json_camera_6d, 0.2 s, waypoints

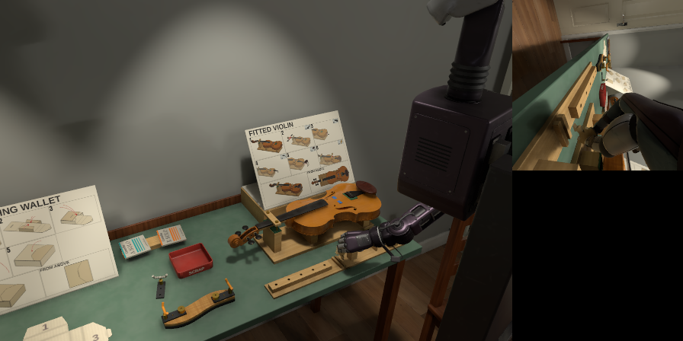R 274 257 1289, -42 34 84, -89 6 -46, 0, tips 13 32 104, 14 43 105, 5 37 56, -8 35 50, -18 34 45. Base. Camera 903, -1 -87 -49
{"arm": {"position": [0.274, 0.257, 1.289], "rotation": [0.205, 0.940, -0.272, -0.885, 0.060, -0.461], "gripper": 0.000, "thumb": [0.013, 0.032, 0.104], "index": [0.014, 0.043, 0.105], "middle": [0.005, 0.037, 0.056], "ring": [-0.008, 0.035, 0.050], "little": [-0.018, 0.034, 0.045]}, "base": [0.000, 0.000, 0.000]}

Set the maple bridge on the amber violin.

{"arm": {"position": [0.278, 0.220, 1.287], "rotation": [0.204, 0.941, -0.270, -0.885, 0.060, -0.461], "gripper": 0.000, "thumb": [0.013, 0.038, 0.102], "index": [0.015, 0.036, 0.102], "middle": [0.005, 0.037, 0.056], "ring": [-0.008, 0.035, 0.049], "little": [-0.018, 0.034, 0.045]}, "base": [0.000, 0.000, 0.000]}
